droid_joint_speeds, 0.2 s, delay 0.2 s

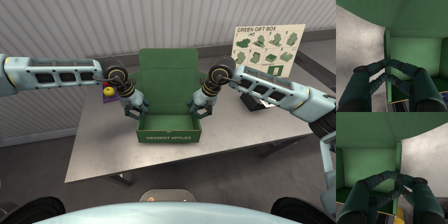R joints 74 46 -77 109 -94 85 -30, 447 -118 111, 0 20 -98, 3 -98 -20, 0, tips 19 -8 127, 19 2 124, -19 19 131, -19 10 116. L joints 108 43 -116 110 -77 63 -28, 445 117 111, 1 -19 -98, 2 -98 19, 0, tips 19 2 123, 19 -10 128, -19 -16 130, -19 -1 123. Torso joints 672. Base. Head 0 54. Camera 126 0 562, 59 0 -81, 0 -100 0

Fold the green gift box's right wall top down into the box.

[0.00, 0.01, 0.00, 0.01, 0.00, 0.00, 0.00, 0.93, 0.000, -0.063, 0.023, 0.000, 0.088, 0.041, 0.000, 0.094, 0.050, 0.000, -0.077, 0.032, 0.01, 0.01, 0.00, 0.02, 0.00, 0.00, 0.01, 1.00, 0.000, 0.058, 0.026, 0.000, -0.083, 0.058, 0.000, -0.078, 0.060, 0.000, 0.074, 0.047, 0.000, 0.000, 0.000, 0.00, 0.00, 0.00]
